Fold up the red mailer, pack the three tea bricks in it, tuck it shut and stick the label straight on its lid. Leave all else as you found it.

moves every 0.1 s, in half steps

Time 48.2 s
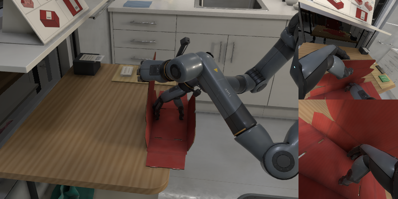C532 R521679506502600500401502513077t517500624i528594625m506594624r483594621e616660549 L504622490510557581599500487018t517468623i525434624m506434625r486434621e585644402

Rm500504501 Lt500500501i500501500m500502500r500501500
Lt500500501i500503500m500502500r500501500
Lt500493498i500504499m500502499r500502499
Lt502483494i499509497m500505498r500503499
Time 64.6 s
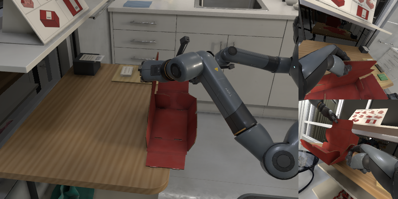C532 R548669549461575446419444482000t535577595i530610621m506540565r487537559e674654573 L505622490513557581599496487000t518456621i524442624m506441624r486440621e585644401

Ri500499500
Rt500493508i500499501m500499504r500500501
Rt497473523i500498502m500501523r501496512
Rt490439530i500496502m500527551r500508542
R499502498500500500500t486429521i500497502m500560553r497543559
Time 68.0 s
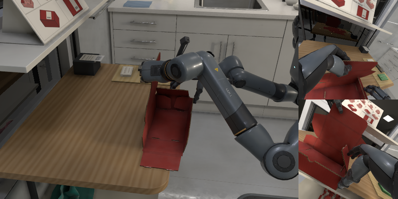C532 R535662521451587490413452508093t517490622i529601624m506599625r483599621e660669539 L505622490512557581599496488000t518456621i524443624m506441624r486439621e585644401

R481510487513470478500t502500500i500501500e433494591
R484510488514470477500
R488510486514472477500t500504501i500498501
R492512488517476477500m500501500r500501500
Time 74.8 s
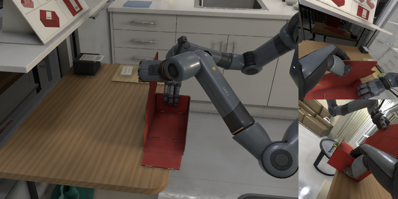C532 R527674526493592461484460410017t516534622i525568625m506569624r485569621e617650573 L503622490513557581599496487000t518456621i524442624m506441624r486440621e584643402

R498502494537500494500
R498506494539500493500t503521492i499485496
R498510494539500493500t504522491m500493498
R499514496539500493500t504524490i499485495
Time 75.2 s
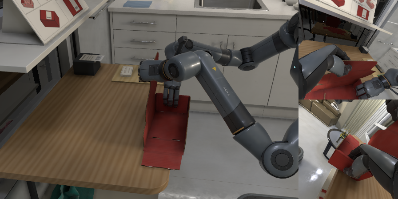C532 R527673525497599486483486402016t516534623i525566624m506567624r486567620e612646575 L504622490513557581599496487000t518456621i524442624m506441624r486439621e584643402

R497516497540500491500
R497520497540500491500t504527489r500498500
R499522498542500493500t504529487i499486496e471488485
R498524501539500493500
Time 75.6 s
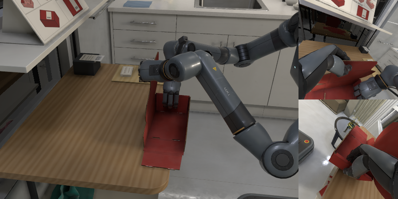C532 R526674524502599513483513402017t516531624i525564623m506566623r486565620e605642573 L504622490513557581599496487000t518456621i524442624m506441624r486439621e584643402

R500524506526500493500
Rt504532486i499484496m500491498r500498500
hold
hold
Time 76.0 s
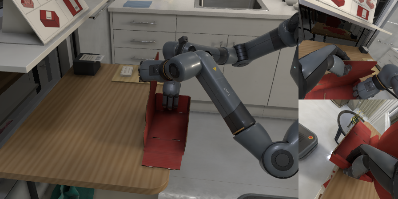C532 R526674524504597525484525405015t516532623i525563623m506565623r486563620e603641572 L504622490513557581599496487000t518456621i524442624m506441624r486439621e584643402

Rr500497500
hold
hold
R499510498492500499500t504524490i499488496m500496499r500498500
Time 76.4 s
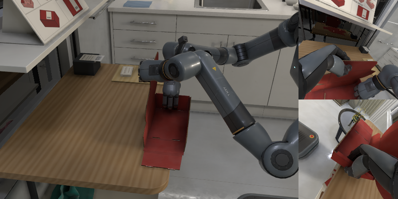C532 R527675525504596527483527405005t516538621i525559623m506560622r486561620e603640572 L504622490513557581599496487000t518456621i524442624m506441624r486439621e584643402

R500508500476500503500
R498506501467498505500 L497514500
R498504501466498506500r500497499
R498502501466500506500
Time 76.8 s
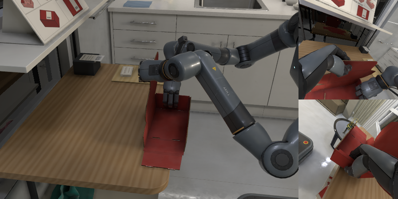C532 R527675525501600509483509402004t516539621i525559623m506560623r486560620e609644574 L503622490513557581599496487000t518456621i524442624m506441624r486439621e584643402

R498500501464500505500
R498500501464500505500
R498498501466500506500t504521491i499486494m500494497r500496499 L498514501
R500496503463500506500
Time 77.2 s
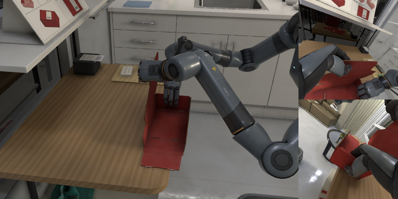C532 R527675526497599484483484403003t516540621i525560624m506561623r486561621e614648574 L503622490513557581599496487000t518455621i524442624m506441624r486439621e584643402

R500494503463500506500
R498494501474500504500t504519492r500494498
R497496500
R496498495507500499500
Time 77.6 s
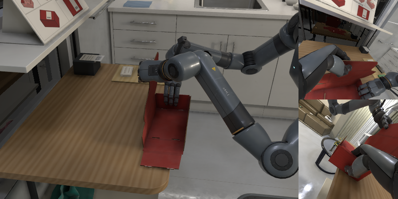C532 R527674526494593464484463408003t517540621i525560624m506561623r486561621e617650573 L503622490513557581599496488000t518456621i524443624m506441624r486439621e584643402

R496500493521500497500
R496502493531500496500
R495504491533500495500
R495506491534502494500
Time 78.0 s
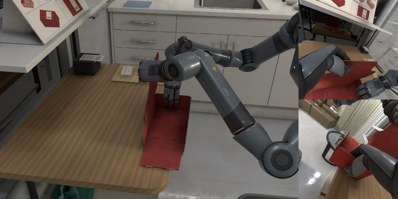C532 R527674525497598481484480403003t517540621i525560624m506560623r486560621e613647575 L503622490513557581599496487000t518455621i524443624m506441624r486439621e584643402

R496506493536502495500
R496508493536500495500
R496512493536500492500
R495514494536502492500
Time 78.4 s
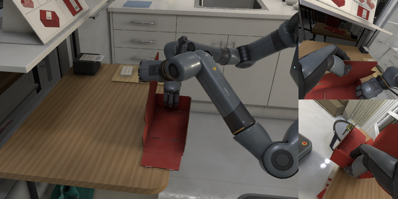C532 R527674525500600506484506402004t517538622i525559623m506559622r486558620e608643574 L503622490513557581599496488000t518455621i524442624m506441624r486439621e584643402

R496516495536502492500
R496516498524500494500
hold
Rt503524490i499489496m500497499r500499500
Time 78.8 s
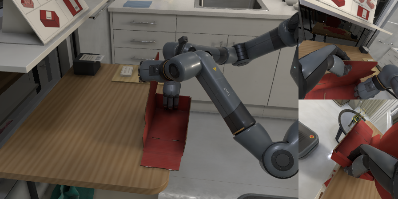C532 R527675524504596526484526405004t517537622i524557622m506558621r487557620e603640573 L504622490513557581599496487000t518455621i524443624m506441624r486439621e584643402

hold
hold
R497514503
R497512503497502500500t502523490i499490496r500498499
R496508501493502501500t501518493i500493497m500499499
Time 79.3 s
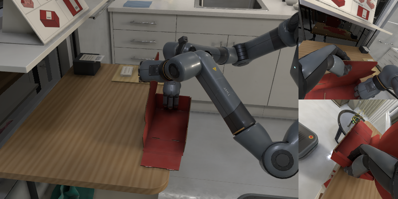C532 R527675524504597525483525405004t517537622i524557622m506558621r486557620e603640573 L504622490513557581599496487000t518455621i524443624m506441624r486439621e584643402

R497506500492500499500t501514495i500495498m500499500r500499500
R496506498492500499500t501506498i500498499
R495504497490500501500t500499500i500501500m500501500r500501500
R496500495490500501500t500499500
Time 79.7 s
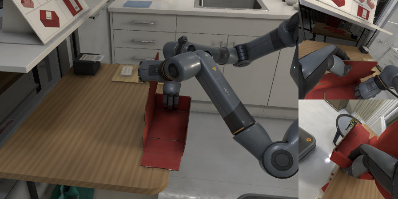C532 R526675524503599517483517403008t517533623i525558622m506558621r486558620e605641573 L503622490513557581599496488000t518455621i524442624m506441624r486439621e584643402

R497500497493500501500t500500499i500502500m500502500r500503500
R499500498496500501500t500500499i500503500m500503500r500503500
R499500498497500500500i500501500m500501500 L500514503
Rt500502499i500499500m500499500
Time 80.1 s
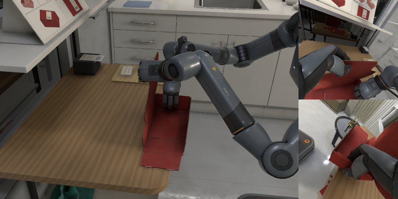C532 R526674523502599514483514402013t517530623i525560622m506561621r486561620e606642573 L503622490513557581599496488000t518455621i524442624m506441624r486439621e584643402

Rt500503499
R498500501i500500501m500500501r500501500
R504472505491500502500i500501500m500501500
R509432511479500503500r500501500
R510424523471500504500
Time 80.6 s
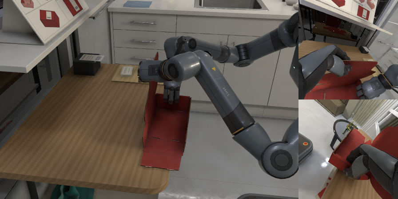C532 R527667524501600506483506402011t517532622i525560622m506560621r486562620e607642575 L503622490513557581599496488000t518455621i524442624m506441624r486439621e584643402

R509446535469500504500t500501500r500501500
R504476531476500503500t500496501i500501501m500501501r500503500
R500500516t500495501i500503502m500503502r500504501
R498514501497500500500i500504501m500504502
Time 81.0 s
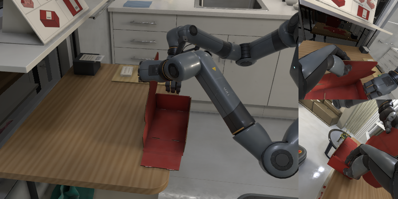C532 R529660529498599490483490402015t517530623i525562623m506562622r486564620e611643578 L503622490513557581599496488000t518455621i524442624m506441624r486439621e584643402

R499516498t500497501i500504501m500504502
R498516501r500501500
R498516501i500503501
R498518501
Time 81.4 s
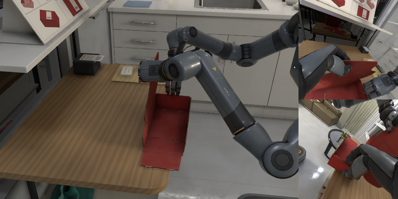C532 R529661528497599489483489402020t517527624i525564624m506565624r486566621e612643578 L503622490513557581599496488000t518455621i524443624m506441624r486439621e584643402

Rm500501501
Ri500504502
Rm500502501
Ri500505502
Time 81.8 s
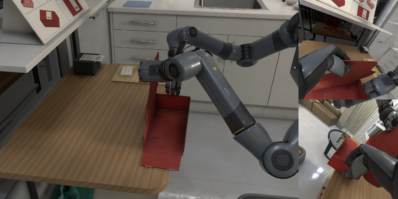C532 R529661528497599488483488402021t517527624i525564624m506565624r486566621e612643578 L504622490513557581599496488000t518455621i524442624m506441624r486439621e584643402

L496504501500500500500
hold
Ri500506501
hold
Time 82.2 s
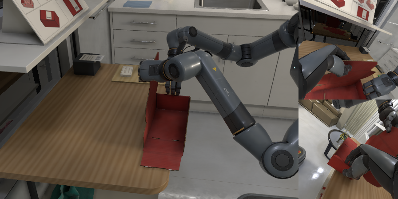C532 R529661529497599488484488402021t517527624i525565624m506566624r486566621e612643578 L503622490512557581599497487000t518455621i524442624m506441624r486439621e584643402

Rm500501500
Ri501506501 L496502501500500500500
hold
Ri501506502
Ri501507502
Rt500499500i501508502m500502501r500502500
R500508500t500498500i501509502m500503501 L498506501499500498500t502486494i500511496m500506497r499502499
R499496498t500499500r500501500 L498512501499500496500t501490496i500508497m500505498r499502499
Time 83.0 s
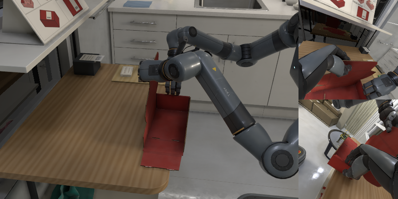C532 R529661529498599489483488402024t517526624i525566624m506567625r486568621e612643578 L503622490512557582599497488000t518456621i524442624m506441624r486439621e584643402

R497482497t500498500i501511502m500504501r500502500 L497514503t500496498i500504499m500502499r500501500
R499472498t500499500i500500499m500500499r500501500 L497512503497500497500t499500500i500500499m500500501r500500501
R498478489504502499500t500495500i500499499m500503500r500504500 Lt500501500i500499500m500499500r500499500
R495492470507506499500t500499500i500495499m500499500r500501500 L498504501t500499500
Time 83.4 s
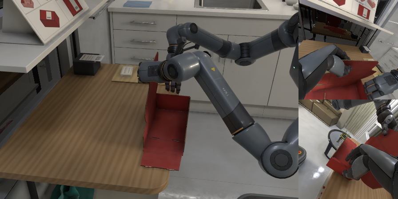C532 R529657528498599490483490402030t517525624i526573625m506570625r485569621e610642578 L503623490513557581599495488000t518458621i525442624m506440625r486439621e584643402

R494502457509506498500t500494500i500502500m500505500r500505500 Lt500500499i500499500m500499499r500499499
R496504453509506498500t500499500i500499500m500500499r500501500 L500498500i500499500r500499500
R497502454507506499500t500494500i500505500m500506500r500505500 Lt500509500i501492500m500493500r499494500
R496504456507506499500t501500500i500500499m500501500r500500501 L500498500t500510502i500496501m500497501r500498500
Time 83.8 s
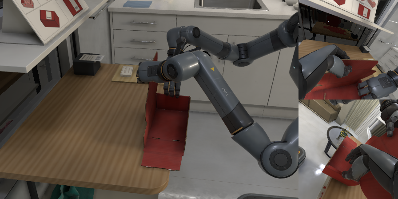C532 R527657518500600497478497402036t516520624i526573625m506573624r485573621e607641575 L503623490513557581599495488006t518460621i525438624m506437624r486436621e584643402

R493512456510506499500t500495500i501505500m500505500r500505500 L500498500t499513502i501492500m500494500r499494500
R490526455510506499500t500499500i500501500m500500499r500501500 L498498501t499511502i501493501m500494500r499493500
R488556465507504499500t500494500i501506500m500505500r499506500 Lt500508501i500495500m500495500
R485586483t500495500m500505500 L500498500t500505500r500498500
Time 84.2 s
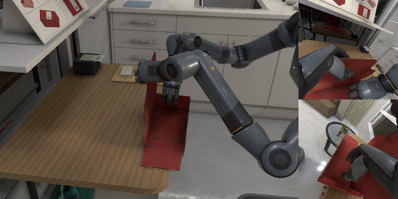C532 R525664510501600504474504403043t517517624i526577625m506577624r485577621e603642570 L502622490513557581599495488028t517474623i526430625m506430624r485428621e583643402

R488582495 Lt500503500r500501500
R492556499
R497538500
R500532500 Lt500502500i500498500m500498500r500499500
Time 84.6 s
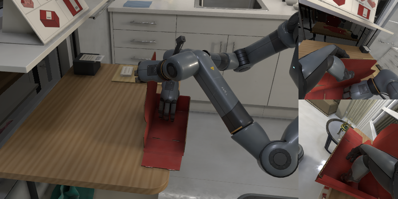C532 R523678509501600504474504403051t517513624i527580625m506581624r484581621e605645568 L502622490513557581599495488031t517477623i526430624m506429625r485429621e583643402

R500520500 L495484483497502503500t500503500i500497500m500497500r500498500
R501516502 L488462460492506507500t500502500i500498500m500499500
Ri500502501 L484454445488510508500t500504500i500496500m500496500r500496500
Rm500501501 L488460441487512509500t500502500i500499500m500498500r500498500
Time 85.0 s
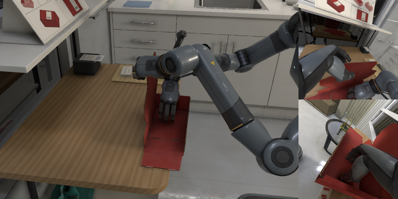C532 R523678508500600502474502403050t517513624i526579624m506580624r484581621e605646568 L501616483514562577599498484036t517480623i526426624m506427625r485426621e581638399

Ri500503501 L498478438485516510500t500505500i500495500m500495500r500495500
R501516504i500504501 L510502433482522513500t500502500i500499500m500499500r500499500
L517518432482526513500t500505500i500495500m500495500r500495500
Ri500505501 L520526432481528512500t500501500i500499500m500499500r500499500
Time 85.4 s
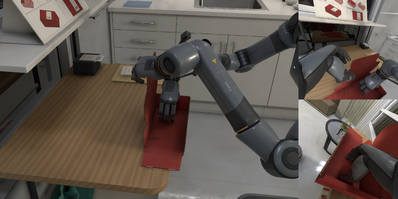C532 R523678508500600502474502403051t517512624i526579625m506581625r484581621e605646568 L503615468519572567595504469044t517484623i526423624m506423625r485423621e582633391

Ri500505500 L523530435479528513500t500505500i500495500m500495500r500495500
L522530438479528513500t500501500i500499500m500499500r500499500
Ri501506500 L522534443481528514500t500506500i500495500m500495500r500495500
L523542450482526516500t500501500i500499500m500499500r500499500
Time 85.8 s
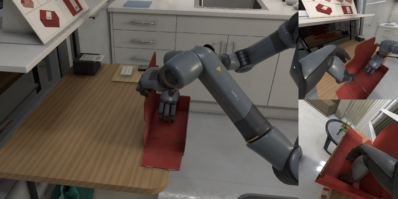C532 R523678509500600502474502403051t517512624i526579624m506581624r484581621e606646568 L509621454523583550585508449052t516487623i527419624m506419625r484419621e587632384

L522548459482524519500t500506500i500495500m500495500r500495500
Ri501507501 L522554465482524521500t500501500i500499500m500499500r500499500
L522560470483524523500t500505500i500495500m500495500r500495500
L520566474486522523500t501500500i500499500m500499500r500499500
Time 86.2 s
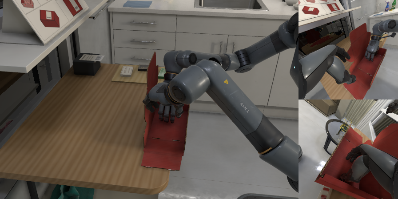C532 R523678509500600502474502403051t517512624i527579625m506581625r484581621e606646568 L515633446516592535573513433059t516491623i527415625m506415625r484415621e595635379

Ri501507500 L516568475486522523500t500505500i500495500m500495500r500495500
Ri501508500 L513566475484522525500t500501500i500500501m500500499r500499500
L507570475484522525500t500505500i500495500m500495500r500495500
L502572475486524523500t500501500i500500499m500499500r500499500
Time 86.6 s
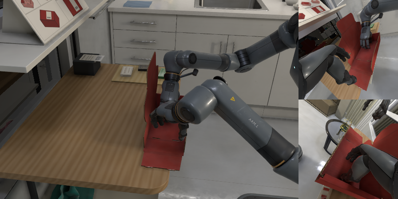C532 R523678509500600502474502403051t517512624i527580625m506582625r484581621e606646568 L518648440503597523558517420066t517494623i527412625m506412624r484411621e604639376

L482574476490524522500t500506500i501494499m500494500r500495500
Ri501508500 L460578479493524519500t500501500i500499500m500501500r500501500
L440578486498524513500t500505500i500495500m500495500r500495500
Ri501509500 L424570492501522507500t500505500i500495500m500495500r500495500
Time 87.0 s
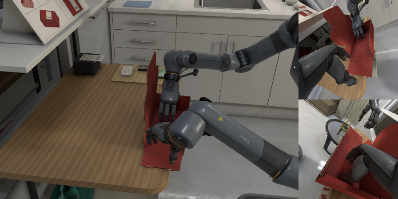C532 R523678509500600502474502403052t517512624i527580625m506582625r484581621e606646568 L510664435493598518539520410073t517498623i528408624m506409625r483409621e603641378

L442548498503516503500
R501516502503502497500m500499501 L476520500
R501516502 Lr500499500
hold
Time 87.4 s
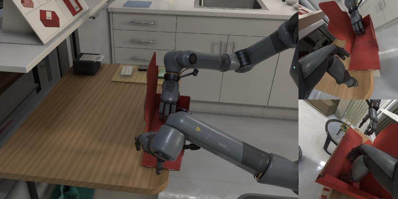C532 R523678509500600501474501404053t517512624i527584625m506581624r484581621e606646568 L503670435493598520533521408083t516503623i528404624m506404624r483404621e596641383

Ri500505500 L497500500
Ri500504501
Lt502499501i500499500
Ri500503500 Lt523486502i501489497m500494500r500498500
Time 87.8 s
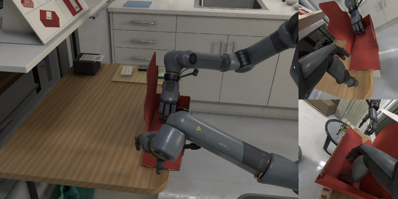C532 R523678508500600501474501404053t517512624i527584625m506581625r484581621e606646568 L503670435493598520533521408083t517503624i528403624m506404624r483404621e596641383

Ri500502500 Lt550460493i502478492m500477498r499489498
Lt555434474i504464480m500461490r497471491
Ri500501500m500501500 Lt529421457i504466476m500456480r496463484
Lt494432458m500469481r497473485
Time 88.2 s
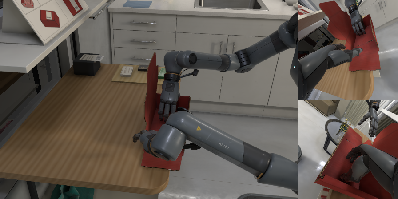C532 R523678508500600501474501404053t517512624i527583625m506580625r484581621e606646568 L503670435493598520533521408057t580439600i532367606m506364615r480375613e596641383

Lm500487490r498482485
Ri500499500 Lt486485491m500495495r499494494
Lt491498502i499504505m500512509r500502501
Lt493507511i498513512m500558522r504538520
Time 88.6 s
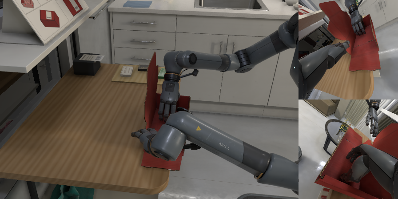C532 R523678508500600501473501404053t517512624i527583624m506580624r484581621e606646568 L503670435493598520533521408025t560401578i533361601m506358611r479363604e596641383

Ri500499500 Lt488514515i497525519m500600496r508586507
Ri500498501m500502501 Lt479519514m500590453r508594463
Lt480516509i499513508m500547441r504558439
Ri500497501 Lt488509504i499508504
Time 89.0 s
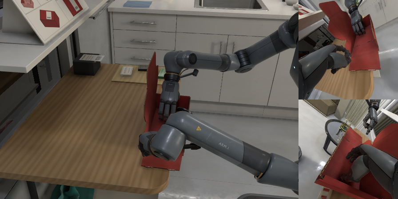C532 R523678508500600501473501404052t517512624i527583625m506580625r484581621e606646568 L503670435493598520533521408000t539420594i530384618m506460571r487463568e596641383

Ri500497500 Lt496505503i499507503
Lt498501501m500500496r500500496
Ri500497500 L486508505t498501500
Ri500496500m500503501 L452522518t499500500m500500499
